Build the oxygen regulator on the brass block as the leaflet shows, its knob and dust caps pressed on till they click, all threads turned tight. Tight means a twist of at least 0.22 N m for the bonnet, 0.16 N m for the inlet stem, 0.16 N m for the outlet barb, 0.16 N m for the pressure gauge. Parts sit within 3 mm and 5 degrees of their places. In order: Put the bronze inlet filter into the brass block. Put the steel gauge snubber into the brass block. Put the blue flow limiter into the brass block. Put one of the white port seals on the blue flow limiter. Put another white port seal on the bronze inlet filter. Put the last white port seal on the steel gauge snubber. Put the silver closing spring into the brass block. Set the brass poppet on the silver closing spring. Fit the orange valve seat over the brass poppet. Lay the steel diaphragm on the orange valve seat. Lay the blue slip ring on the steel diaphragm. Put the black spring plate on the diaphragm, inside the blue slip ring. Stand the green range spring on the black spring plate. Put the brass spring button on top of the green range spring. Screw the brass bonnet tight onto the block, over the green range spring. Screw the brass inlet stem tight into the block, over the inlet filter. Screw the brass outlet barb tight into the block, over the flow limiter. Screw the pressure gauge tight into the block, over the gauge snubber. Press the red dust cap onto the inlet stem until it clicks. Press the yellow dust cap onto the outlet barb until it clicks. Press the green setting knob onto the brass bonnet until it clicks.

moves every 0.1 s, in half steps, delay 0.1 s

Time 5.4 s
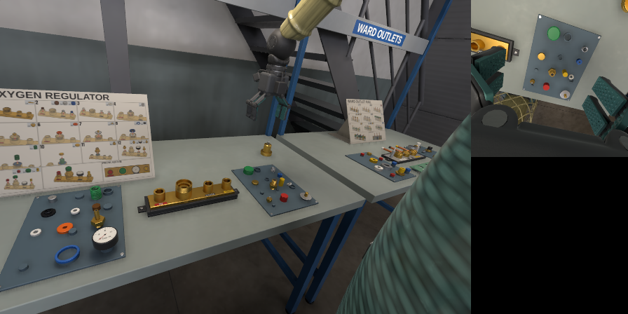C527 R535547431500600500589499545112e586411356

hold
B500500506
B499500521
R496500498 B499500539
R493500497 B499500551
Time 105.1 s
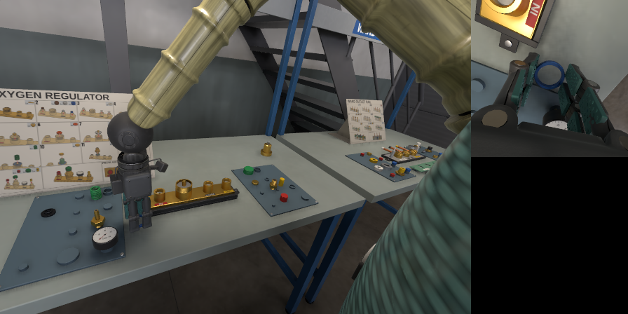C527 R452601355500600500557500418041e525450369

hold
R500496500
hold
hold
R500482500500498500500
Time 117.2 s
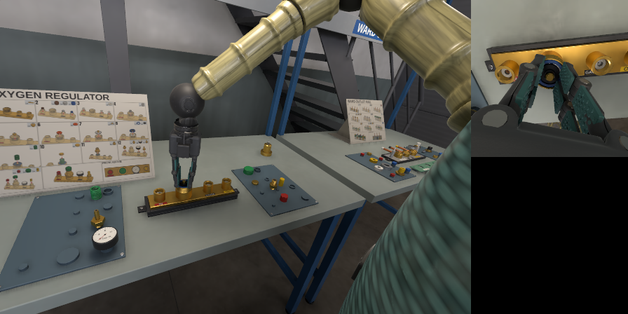C527 R475589386500600500600500507029e565454403

R500498500
R500484500
R493470500
R462468494
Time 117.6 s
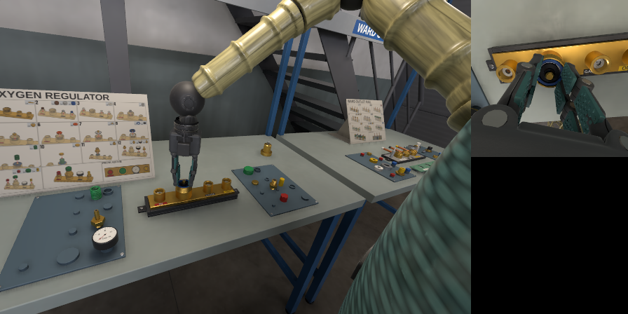C527 R475587386500600500600500507029e565454403

R427474491500500500518e458512487
R400486487500498500500e435526485
R387492486500498500539e422534480
R385496485e417536473
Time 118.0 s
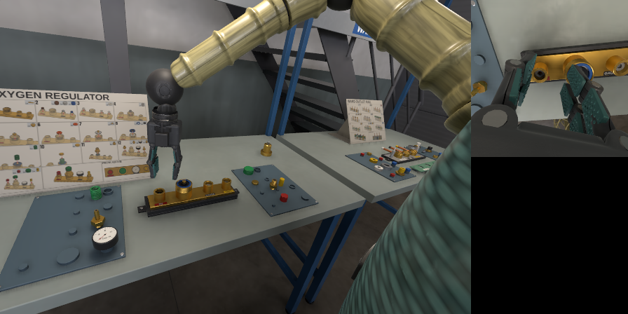C527 R461583384500600500600500508048e558455400

R386498484501498502521e418542470
R385502485e417546469
R386506487e416548464
R392510485e421552464
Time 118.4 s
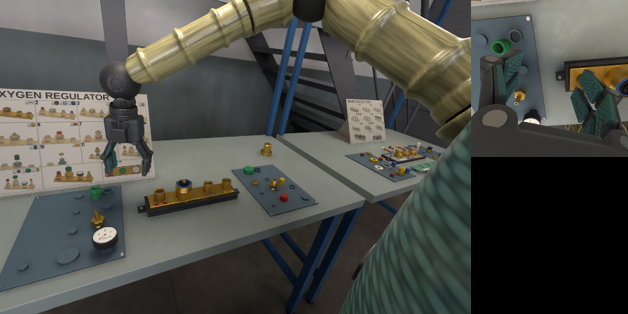C527 R434582381501600500600499509080e540464394

R403516487501498502500
R421522490
R442528493
R469530497
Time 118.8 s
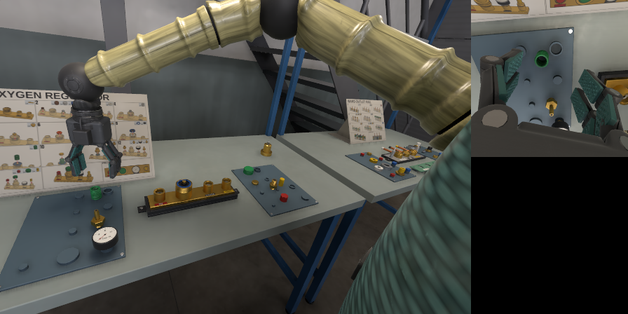C527 R414586378501600500600499510080e524476387

R490526499
R500518500
R501510502
hold
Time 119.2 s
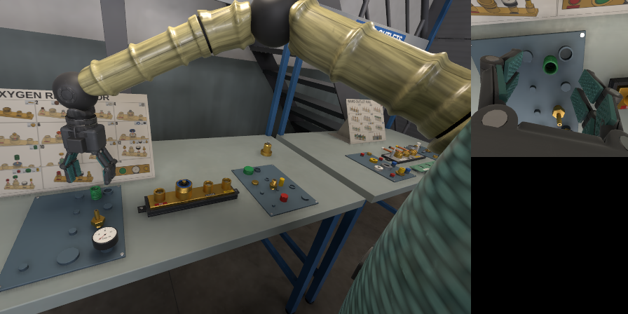C527 R412591378500600500600500510080e520480385

R500502500
hold
hold
R502510499500500500461
R502524499e498520508
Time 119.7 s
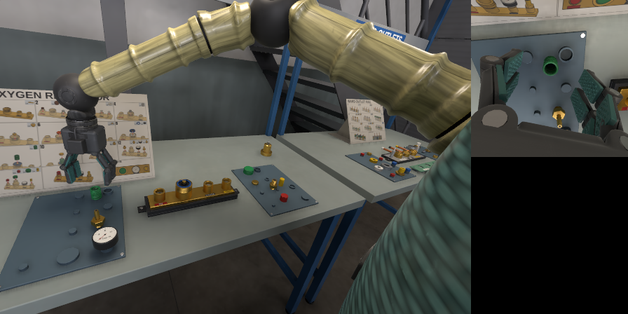C527 R412591378500600500600500510080e519481385

R500534500e494526506
R501536502
R500528500
R499518498
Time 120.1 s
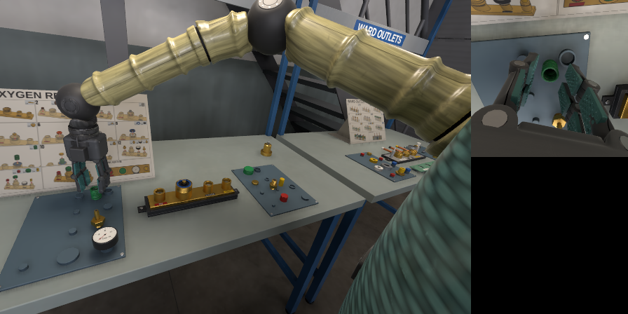C527 R412598378500600500600500510041e518485385

R499512498
R502508499500500500475
hold
hold
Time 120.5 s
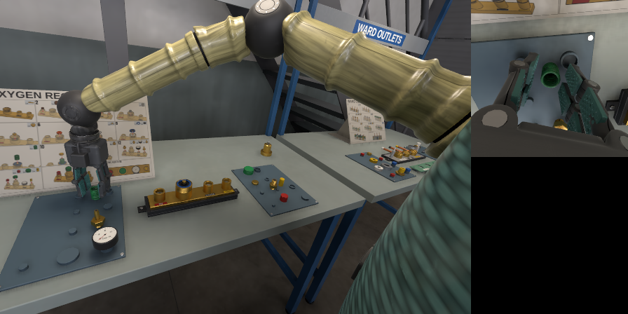C527 R412601378500600500600500510039e518486385

R500498500
hold
hold
R500500500500500500490
hold
